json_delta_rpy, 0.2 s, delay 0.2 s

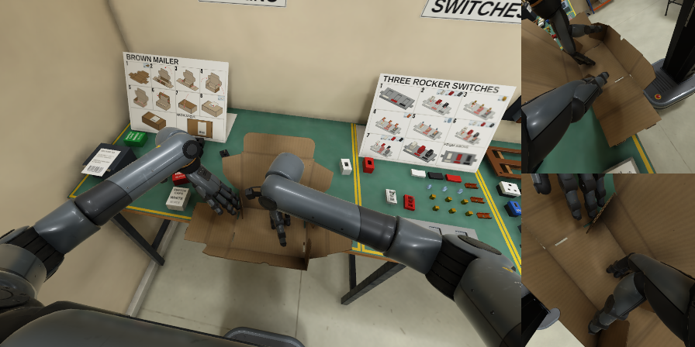R 416 9 873, -62 -23 -75, 73 20 -66, 96, tips 17 -11 123, 29 102 125, 6 104 124, -18 104 121. L 460 252 883, -18 26 -95, -3 96 27, 27, tips 59 -103 74, 33 -142 98, 6 -152 102, -22 -144 98. Base. Head 10 52. Camera 119 13 1515, 61 11 -79, 17 -98 0

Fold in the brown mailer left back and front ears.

{"left": {"position": {"x": 1.7, "y": -4.1, "z": -3.0}, "rotation": {"roll": -0.2, "pitch": -0.4, "yaw": -0.2}}}
